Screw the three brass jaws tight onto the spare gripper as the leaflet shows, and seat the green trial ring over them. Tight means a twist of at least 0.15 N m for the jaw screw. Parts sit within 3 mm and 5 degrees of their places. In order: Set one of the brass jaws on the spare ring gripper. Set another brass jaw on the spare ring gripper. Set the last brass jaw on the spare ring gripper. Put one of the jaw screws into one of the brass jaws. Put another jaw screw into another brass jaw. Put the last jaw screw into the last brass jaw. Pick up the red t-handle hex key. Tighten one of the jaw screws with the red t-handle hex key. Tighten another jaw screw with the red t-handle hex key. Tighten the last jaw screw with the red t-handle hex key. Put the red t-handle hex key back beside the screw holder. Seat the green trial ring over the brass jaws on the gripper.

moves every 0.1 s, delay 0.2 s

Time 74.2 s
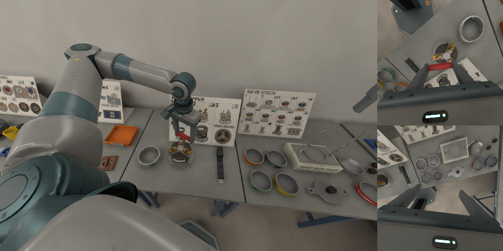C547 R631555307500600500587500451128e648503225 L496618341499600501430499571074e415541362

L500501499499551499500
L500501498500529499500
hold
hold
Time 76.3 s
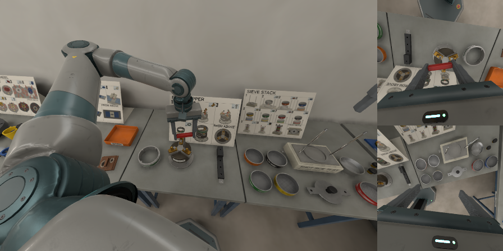C547 R630555307500600500587500451128e648503224 L496616341500600500406500466074e415538362

L499500499500428500500
L500499499500427500500
L500498499500427500500
L499499499500427500500e502497500
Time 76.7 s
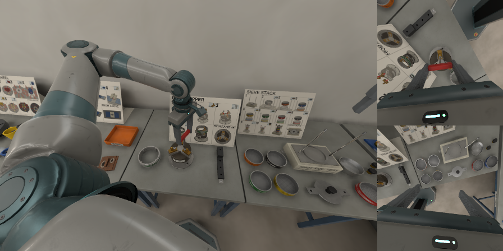C547 R631555307500600500587500451128e648503224 L496617341500600500461500408074e415537362

L499499498500428500500
L499499498500428500500
L500499498500427499500
L500499499500427499500e500498500
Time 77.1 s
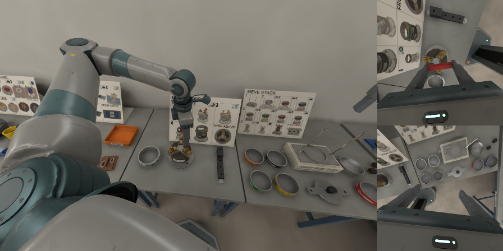C547 R630555307500600500587500451128e648503224 L496616341500600500540500409074e415536362

L500499499500427499500
L499499499500427500500
L500499499500427500500e502498501
L500499499500428499500
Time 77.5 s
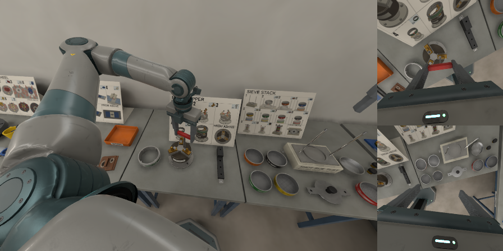C547 R630555307500600500587500451128e648503224 L496616341500600500594500467074e415536362

L500499499500428499500e501495499
L500500498500431499500
L499503498500450500500
L499507498500476500500
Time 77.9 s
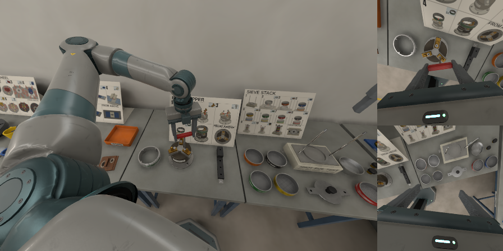C547 R631555307500600500587500451128e648503224 L496617341500600500589500546074e415535361

L499507499500512500500
L500505499500542500500
L500502499499562500500e500503501
L500501499499571500500
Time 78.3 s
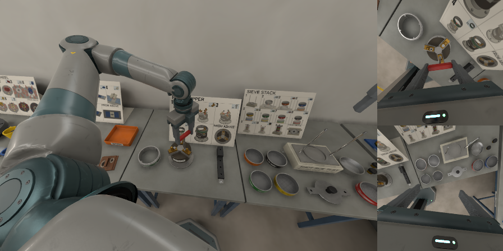C547 R631555307500600500587500451128e648503224 L496618341500600501577500564074e416536362

L500501499499574500500
L500501499500575500500e499504501
L500501499500575499500
L500501499500575499500
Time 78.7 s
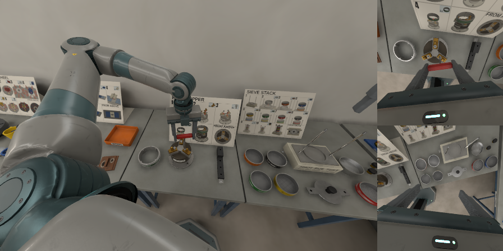C547 R631555307500600500587500451128e648503225 L496618341499600500600501493074e416537362

L500501499500575499500e499501499
L500501499500575500500
L501501499500575500500
L501501499500575500500
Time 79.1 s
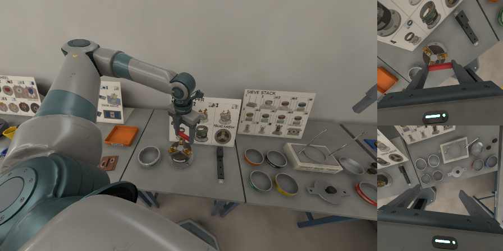C547 R631555307500600500587500451128e648504225 L496618341500600500561501421074e416537362

L501501499499575500500
L501501499499575499500e500502500
L501501499499575499500
L501501499500575499500
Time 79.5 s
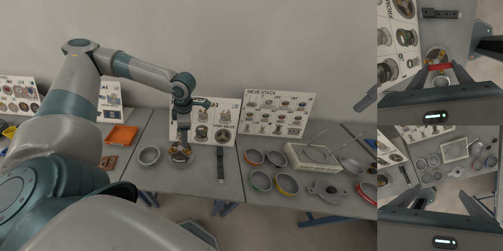C547 R631555307500600500587500451128e648503224 L496618341499600500473500404074e416538362

L501501498500575499500
L501501498500575499500e499504500
L500501498499575499500
L500501498499575499500
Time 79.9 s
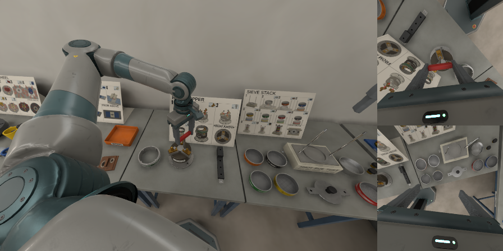C547 R631555307500600500587500451128e648503225 L496619341499600501415500447074e416538362

L500501498499575500500e498503501
L500501498500575500500
L500501498500575500500
L500501498499575500500e501502500
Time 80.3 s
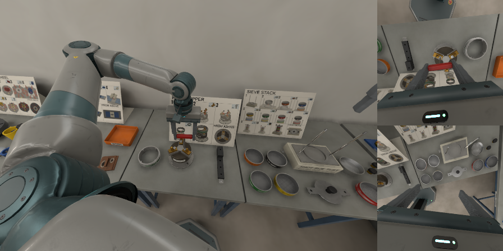C547 R631555307500600500587500451128e648503224 L497619341499600500407499537074e416539362

L500501498499575500500
L500501499499571500500
L500501498499552499500
hold
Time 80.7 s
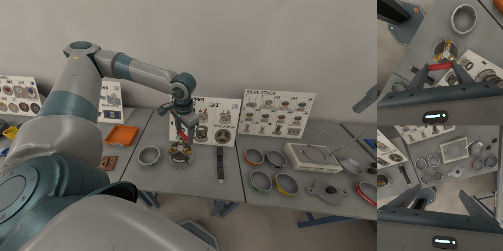C547 R631555307500600500587500451128e648503225 L497618341499600500455499589074e416539362

L500501498500512499500
hold
hold
L500501499
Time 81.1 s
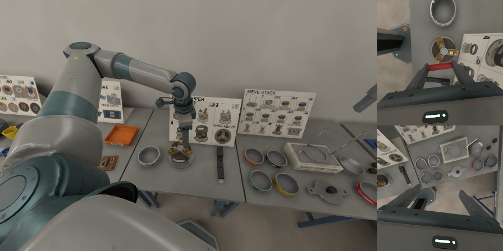C547 R631555307500600500587500451128e648503224 L497618341500600501488499599074e416539362

hold
L500498499499497499500
L500494499499491499500
L500492499499477499500
